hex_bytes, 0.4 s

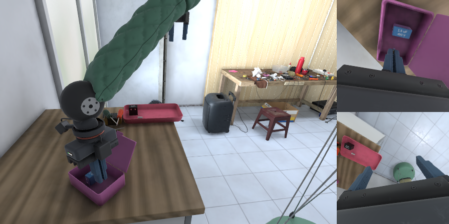R 53 99 1015, 0 100 0, 59 0 81, 110. L -160 379 362, 7 100 -5, 55 0 83, 4. Camera 434, 2 45 89, 100 -4 0

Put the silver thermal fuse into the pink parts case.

8027FC801800800800000827802976800800800FFF
